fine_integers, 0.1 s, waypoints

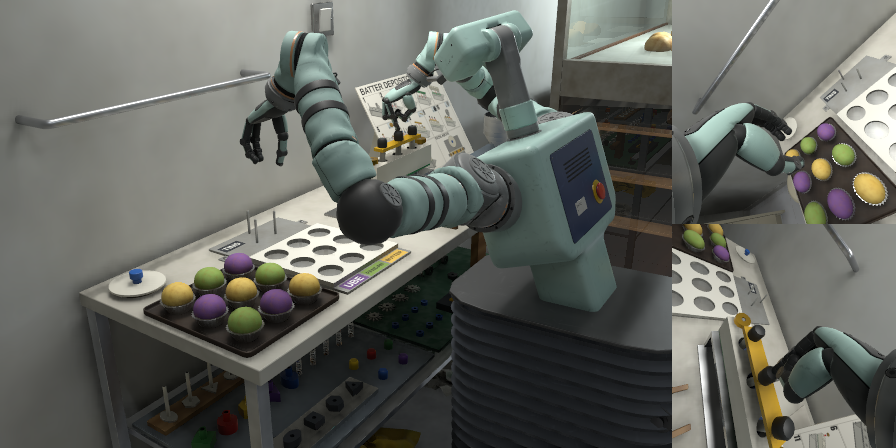R 476 -97 212, 1 1 -100, 79 61 1, 0, tips 18 37 68, 15 37 104, 5 36 63. L 415 417 273, 0 1 -100, -100 -8 0, 34, tips 13 -16 104, 20 -63 105, 5 -63 105. Base. Camera -373 1251 592, 57 -74 -37, -80 -60 -4
47563,-9652,21171,13862,28123,142,0,1769,3718,6752,1495,3722,10358,493,3643,6288,41526,41710,27251,-23105,21256,122,3418,1282,-1584,10445,1980,-6256,10546,550,-6266,10504,0,0,0

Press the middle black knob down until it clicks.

48066,-9480,19756,13967,28185,48,0,1764,3733,6762,1441,4042,10432,488,3596,6358,41638,41690,27191,-23114,21262,146,3448,1206,-1524,10445,1983,-6250,10548,547,-6272,10500,-5,7,-2
